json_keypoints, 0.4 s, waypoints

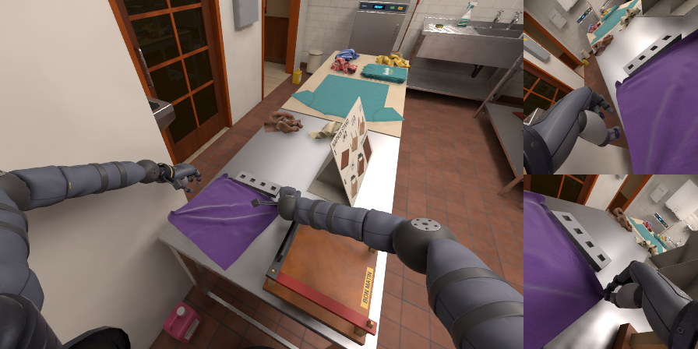R 633 58 25, 17 1 -99, 98 11 17, 0, tips 13 43 125, 20 51 126, 6 45 63, -10 43 56, -22 42 51. L 608 414 71, 13 -4 -99, -95 28 -13, 17, tips 15 -25 124, 15 -69 125, 6 -44 74, -10 -40 66, -22 -40 60. Base. Head 14 45. Camera 129 20 693, 69 17 -71, 24 -97 0
{"right": {"points": [612.4, 56.6, 143.1, 622.8, 57.3, 23.2, 642.3, 59.5, 26.6], "thumb": [13.4, 42.6, 125.1], "index": [19.6, 51.4, 125.8], "middle": [6.4, 44.7, 62.7], "ring": [-10.4, 42.8, 55.6], "little": [-22.1, 42.1, 50.5]}, "left": {"points": [592.5, 419.5, 190.1, 590.2, 419.3, 68.7, 624.9, 409.0, 73.6], "thumb": [15.1, -24.7, 124.0], "index": [15.2, -68.7, 125.5], "middle": [6.1, -43.8, 74.2], "ring": [-9.8, -40.2, 65.7], "little": [-21.8, -39.5, 59.6]}, "base": [0.0, 0.0, 0.000], "head": [0.245, 0.784]}

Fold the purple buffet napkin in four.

{"right": {"points": [612.5, 56.6, 142.8, 622.8, 57.2, 22.8, 642.5, 59.4, 26.2], "thumb": [16.0, 55.7, 120.2], "index": [18.9, 36.9, 119.8], "middle": [6.4, 44.8, 63.1], "ring": [-10.5, 42.9, 55.3], "little": [-21.5, 41.7, 50.9]}, "left": {"points": [634.9, 399.2, 189.9, 641.0, 396.8, 68.7, 675.5, 386.4, 76.2], "thumb": [14.8, -24.1, 124.2], "index": [14.9, -68.8, 125.3], "middle": [6.0, -43.6, 74.0], "ring": [-9.8, -40.2, 66.0], "little": [-21.6, -39.5, 59.7]}}
